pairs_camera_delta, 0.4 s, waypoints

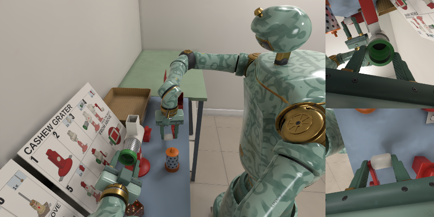R 28 117 858, 2 85 53, -100 5 -5, 46. L -110 158 613, 5 -45 89, -86 -48 -19, 57. Base. Camera 1436, -1 -85 -53

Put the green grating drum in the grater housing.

R: position x=+0 y=-16 z=-10 rotation rx=+0.1 ry=+0.0 rz=+0.0 grip=-10 | L: position x=+0 y=+0 z=+0 rotation rx=+0.2 ry=+0.1 rz=+0.0 grip=-10 | base forward=+0 left=+0 turn_left=+0.0
